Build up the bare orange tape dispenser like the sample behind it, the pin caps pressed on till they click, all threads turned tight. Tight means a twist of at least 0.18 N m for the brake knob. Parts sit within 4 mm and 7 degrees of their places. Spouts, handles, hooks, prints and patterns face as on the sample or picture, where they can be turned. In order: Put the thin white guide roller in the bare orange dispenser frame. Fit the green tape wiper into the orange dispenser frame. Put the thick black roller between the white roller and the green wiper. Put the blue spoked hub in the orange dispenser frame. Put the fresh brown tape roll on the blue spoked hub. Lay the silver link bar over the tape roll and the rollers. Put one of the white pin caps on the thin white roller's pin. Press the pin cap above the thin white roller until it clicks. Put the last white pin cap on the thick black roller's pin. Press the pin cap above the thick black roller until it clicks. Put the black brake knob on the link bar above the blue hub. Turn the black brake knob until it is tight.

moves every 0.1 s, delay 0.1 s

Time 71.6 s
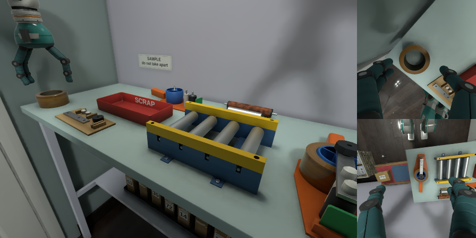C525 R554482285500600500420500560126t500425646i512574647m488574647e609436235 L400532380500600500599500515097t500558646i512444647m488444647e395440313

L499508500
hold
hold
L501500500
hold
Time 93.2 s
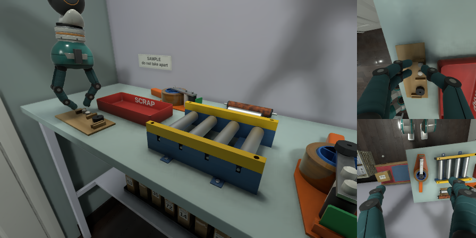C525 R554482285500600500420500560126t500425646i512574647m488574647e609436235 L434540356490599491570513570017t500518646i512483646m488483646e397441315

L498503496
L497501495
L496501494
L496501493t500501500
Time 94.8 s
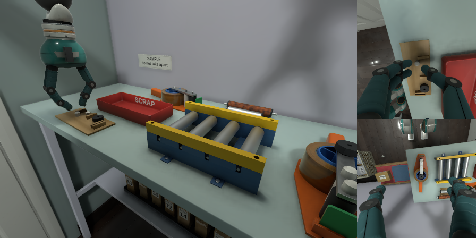C525 R554482285500600500420500560126t500425646i512574647m488574647e609436235 L433538353496600496571506570018t500518645i512483646m488483646e395435310

L501508501t500499500
L501515503t500496498i500503499m500503499
L501515502t500499500i500500501m500500501
L501511501t500497499i500502499m500502499
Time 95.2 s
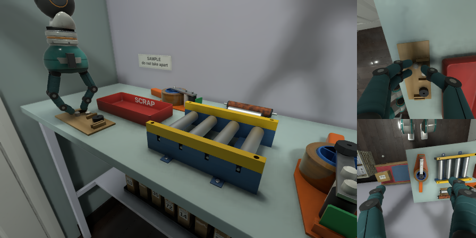C525 R554482285500600500420500560126t500425646i512574647m488574647e609436235 L433543354496600496571506570014t500516644i512485646m488485646e396438312

L500505500501500500500t500498500i500502500m500502500
Lt500499501i500502500m500502500
Lt500501500
Lt500499500i500502500m500502500
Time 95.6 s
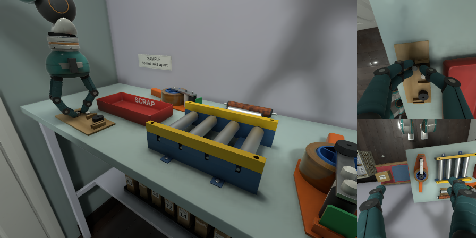C525 R554482285500600500420500560126t500425646i512574647m488574647e609436235 L433544354496600497571505570012t500515645i512486646m488486646e396438313

Lt500497499i500503499m500503499
hold
hold
L500501500
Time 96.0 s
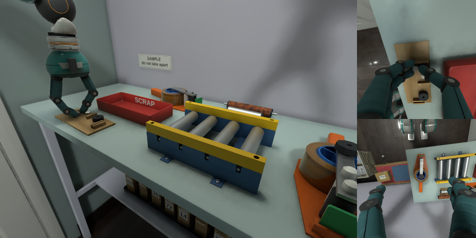C525 R554482285500600500420500560126t500425646i512574647m488574647e609436235 L433544354496600497571505570007t500512644i512488645m488488645e396438313

Li500501500m500501500
hold
hold
L500489500
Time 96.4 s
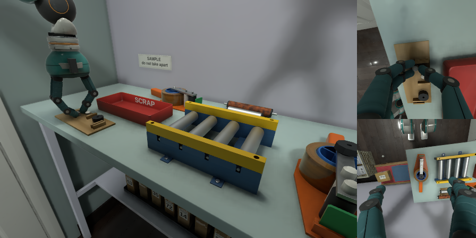C525 R554482285500600500420500560126t500425646i512574647m488574647e609436235 L433544354496600497571505570006t500512644i512489646m488489646e396438313

L500476500
L504462501
L512456502
L527464507500501499500
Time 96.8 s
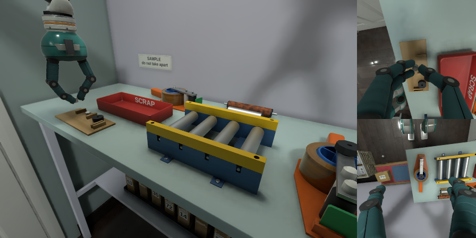C525 R554482285500600500420500560126t500425646i512574647m488574647e609436235 L436530354496600497571505570006t500512644i512489645m488489646e395433308

L541479511500502500500
L550491513499502500500
L552498513
L553500513500501500500
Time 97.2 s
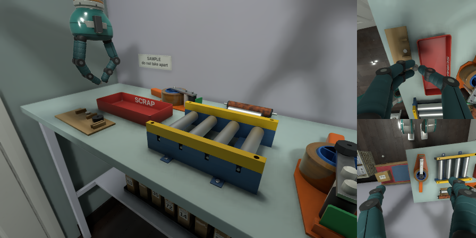C525 R554482285500600500420500560126t500425646i512574647m488574647e609436235 L456524360496600496573505568006t500512644i512489645m488489646e400444319

L553500513501502500500
L553500514500502500500e536530532
L552501514500502500500e540526529
L552500513
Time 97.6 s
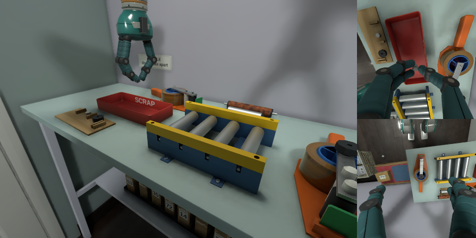C525 R554482285500600500420500560126t500425646i512574647m488574647e609436235 L480523366496600497575505566006t500512644i512489645m488489646e415458334

L552501513500502500500
L551503513
L548506512501502500500
L534511508
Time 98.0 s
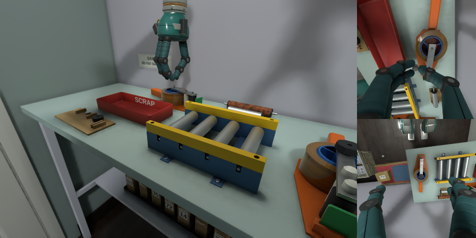C525 R554482285500600500420500560126t500425646i512574647m488574647e609435235 L502525371495600497577505564006t500512644i512489645m488489646e436467342

L519515505
L507513503500500499500
L501508501
hold
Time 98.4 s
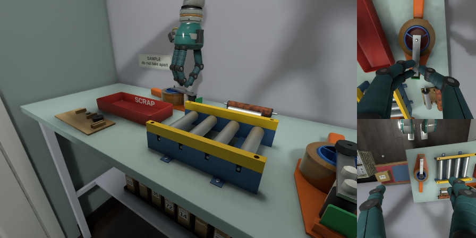C525 R554482285500600500420500560126t500425646i512574647m488574647e609435235 L507530373496600497577505564006t500512644i512489645m488489646e441470343

L500501499
hold
hold
hold
L500500500500500501500
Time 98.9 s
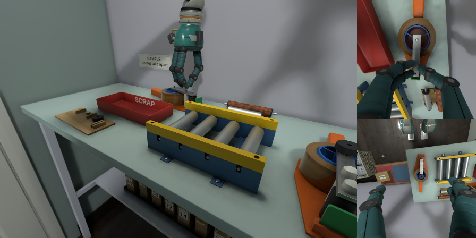C525 R554482285500600500420500560126t500425646i512574647m488574647e609436235 L507530373496600498577505564006t500512644i512489645m488489646e441470342

hold
L501501500500500501500
hold
L500502500500500501500
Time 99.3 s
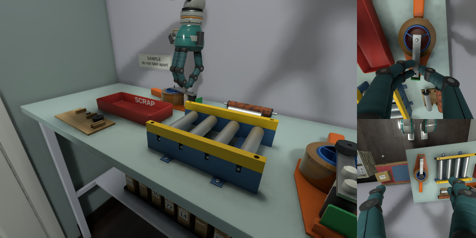C525 R554482285500600500420500560126t500425646i512574647m488574647e609436235 L507530373495600498577506564006t500512644i512489645m488489646e442471343

L499504501
L500505501
L500504500
hold
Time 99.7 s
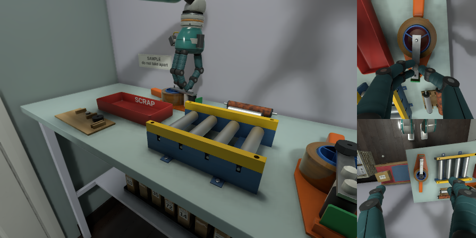C525 R554482285500600500420500560126t500425646i512574647m488574647e609436235 L507532373494600497577506564006t500512644i512489645m488489646e442471343

hold
hold
Lt500501500i500499500m500499500
Lt500503501i500497501m500497501
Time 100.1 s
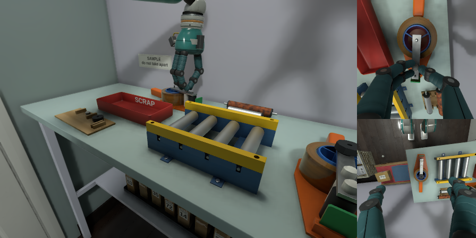C525 R554482285500600500420500560126t500425646i512574647m488574647e609436235 L507532373494600498577506564007t500512644i512489646m488488646e442471343

Lt500505502i500494501m500495501
Lt500506502i500494501m500494501
Lt500504501
Lm500498500
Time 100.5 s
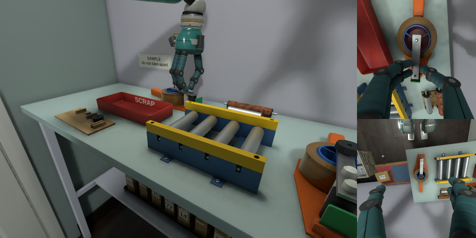C525 R554482285500600500420500560126t500425646i512574647m488574647e609436235 L507532373494600498577506564017t500518646i512483647m488483647e442471343

hold
hold
L498495499501500498500
L496490497503500496500
L493492494506500493500
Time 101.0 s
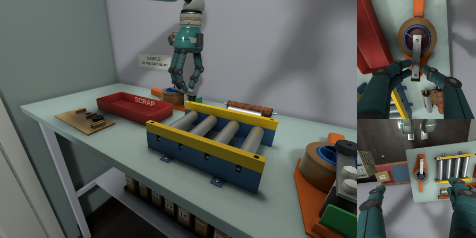C525 R553482284500600500421500561126t500425646i512574647m488574647e607436234 L506530372497600500577502563018t500518646i512483647m488483646e438471342

L490497492508500490500
L489499491508500489500
L491500492507500490500
L495503495505500494500
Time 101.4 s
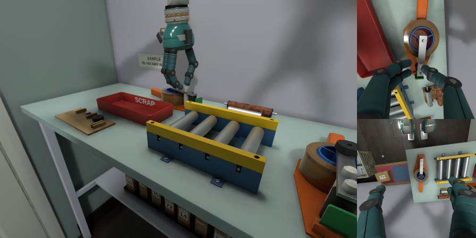C525 R554482285500600500420500560126t500425646i512574647m488574647e609436235 L503529369512599511576483563019t500518646i512483647m488483646e424466338

L498506498
L499509499
L499510500
L499513499
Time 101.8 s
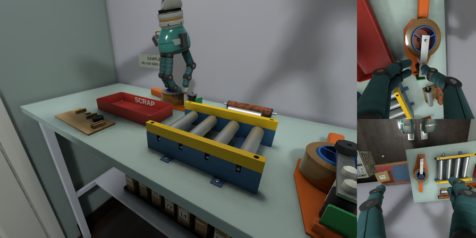C525 R554481285500600500420500560126t500425646i512574647m488574647e609435235 L502531368515598514575479562018t500518645i512483647m488483646e422466337

L499516499499500501500
L498516499
Lt500502502
L498515498
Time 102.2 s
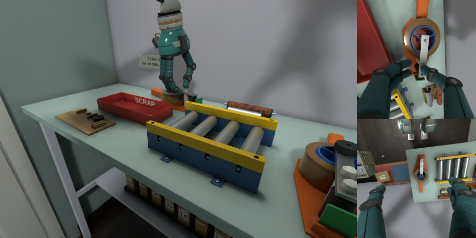C525 R554482285500600500420500560126t500425646i512574647m488574647e609436235 L503531369517597515575477562017t500517644i512483647m488483646e422467338

Lt500503503
L498514498
L498508499t500504503
L498502499t500504503
L499496499
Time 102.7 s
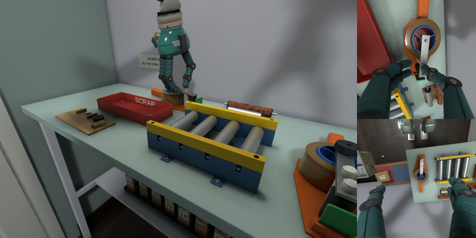C525 R554482285500600500420500560126t500425646i512574647m488574647e609436235 L502531368516598514575479562019t500519646i512483647m488483646e422466337

L500491500
L501492500t500499500
L500496500t500498499
hold
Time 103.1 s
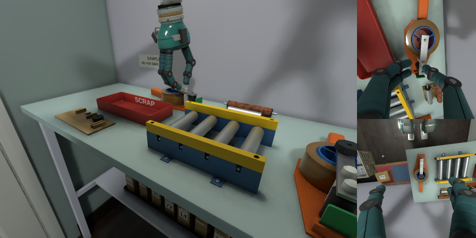C525 R554481285500600500420500560126t500425646i512574647m488574647e609435235 L502528368514598513575481563020t500519647i512483647m488483646e422466337

Lt500499499
L499499500t500499499
L494494498
L486488497499502501500
L472489494498503503500
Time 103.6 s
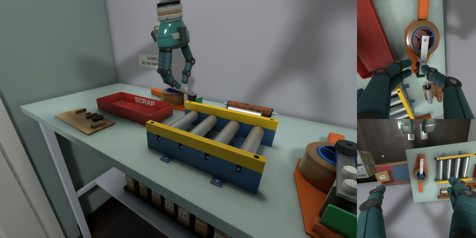C525 R554482285500600500420500560126t500425646i512574647m488574647e609435235 L500526368514598513576481563018t500518645i512483647m488483646e420463336

L459494490497504504500
L453497489497504505500
L452499489497504505500
L452500489497505505500
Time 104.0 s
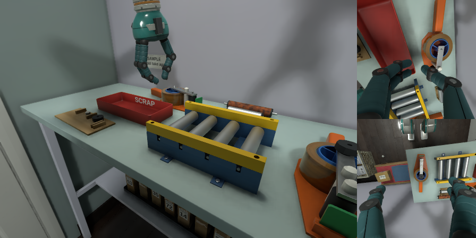C525 R554482285500600500420500560126t500425646i512574647m488574647e609436235 L482524364509599508580488559018t500518645i512483647m488483646e407453328

L451500489496505505500
L451500489496504505500
L452501489496504505500
L452503489496505504500
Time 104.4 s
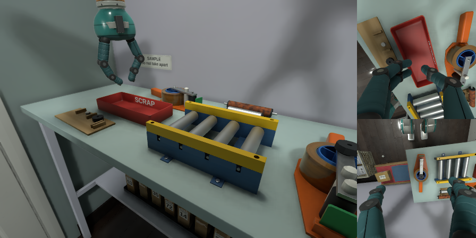C525 R554482285500600500420500560126t500425646i512574647m488574647e609436235 L460524358502600503584497553018t500518645i512483647m488483646e399440316

L455507490497504504500e489481478
L464519493497503504500e493493489
L476529496498502503500
L487529498
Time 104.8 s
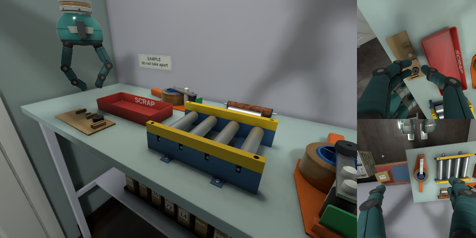C525 R554482285500600500420500560126t500425646i512574647m488574647e609436235 L442530354496600498587504549018t500518645i512483647m488483646e396436311

L496522499
L500513500500500500500
L500507500
hold
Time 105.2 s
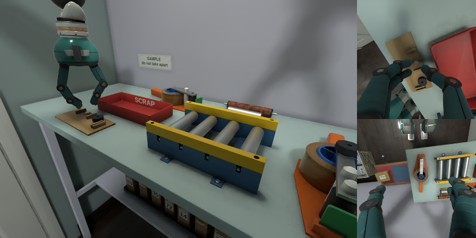C525 R554482285500600500420500560126t500425646i512574647m488574647e609436235 L440538354496600497587505548018t500518645i512483647m488483646e397438313

hold
hold
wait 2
L500508500t500499500i500501500m500501500
L500514500t500496499i500504499m500503499
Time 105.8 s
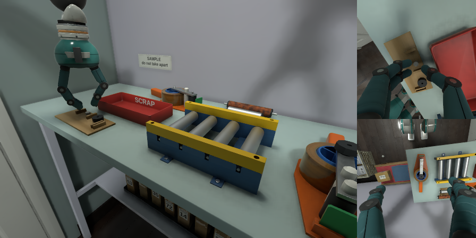C525 R554482285500600500420500560126t500425646i512574647m488574647e609436235 L440540354496600498587505548018t500518645i512483647m488483646e397439314

L500514500t500499500i500501500m500501500
L500510500t500496499i500503499m500503499
L500506500t500499500i500502500m500502500
Lt500498500m500501500
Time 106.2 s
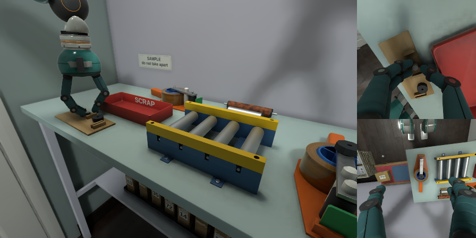C525 R553482284500600500421500561126t500425646i512574647m488574647e607436234 L440545354496600497588505547013t500515645i512485646m488485646e397442316

Lt500497499i500503499m500502499
hold
Lm500502500
Li500501500
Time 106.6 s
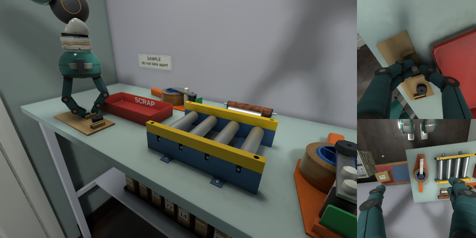C525 R554482285500600500420500560126t500425646i512574647m488574647e609436235 L440545354496600497587505548008t500513644i512488645m488487645e398441316

Lt500498500
Lm500501500
hold
Lt500501500m500499500
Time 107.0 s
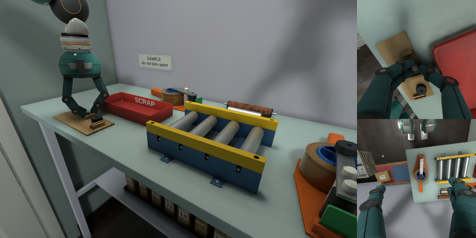C525 R554482285500600500420500560126t500425646i512574647m488574647e609436235 L440544354496600497587505548006t500511644i512488645m488488646e398441316

Lt500499500m500501500
Li500501500
Lt500499500m500501500
hold
L500498500
L500489500
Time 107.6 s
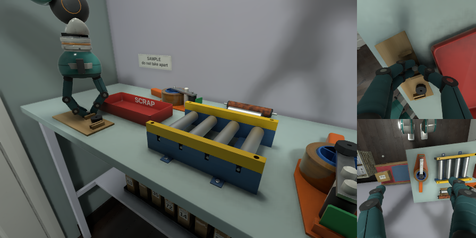C525 R554482285500600500420500560126t500425646i512574647m488574647e609436235 L440544354496600497587505548006t500511644i512489645m488488646e397441316

L501478500
L504465500
L510457501
L525464504500498500500
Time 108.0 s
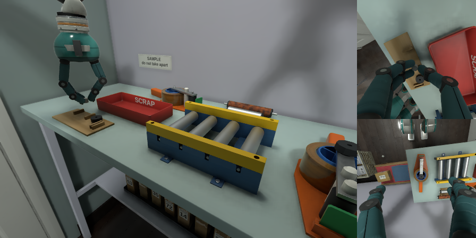C525 R554482285500600500420500560126t500425646i512574647m488574647e609436235 L442530354496600498587505548006t500511644i512489646m488488646e396435311

L540478507500497500500
L548490509500496500500
L551497510500496500500
L551500510500496500500
